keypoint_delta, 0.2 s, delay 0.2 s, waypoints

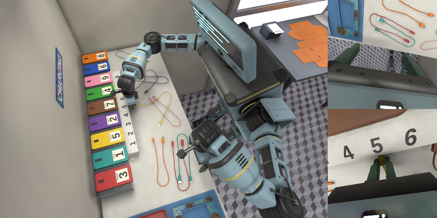R -189 967 623, 0 100 -1, -28 1 96, 15. L 132 764 252, 0 100 -1, -27 1 96, 110. Base. Camera 1857, 0 85 53, 100 0 0

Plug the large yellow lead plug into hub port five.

R483501495489500511497499483 L500500500 B500500500
